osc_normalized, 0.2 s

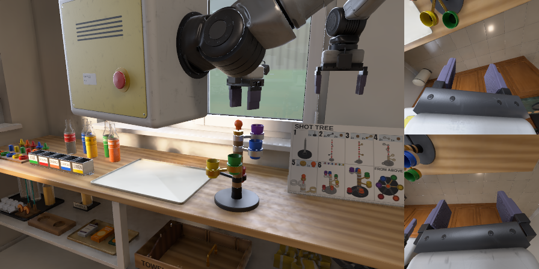R 398 -364 1238, 0 0 -100, 34 -94 0, 94. L 255 -152 1198, 0 0 -100, -32 -95 0, 60. Base. Camera -432 -508 1294, 78 58 -23, 59 -81 0

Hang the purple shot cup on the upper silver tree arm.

[0.000, 0.000, 0.000, 0.000, 0.000, 0.000, -1.00, -0.009, -0.005, 0.001, 0.013, 0.006, 0.001, -0.28, 0.000, 0.000, 0.000]
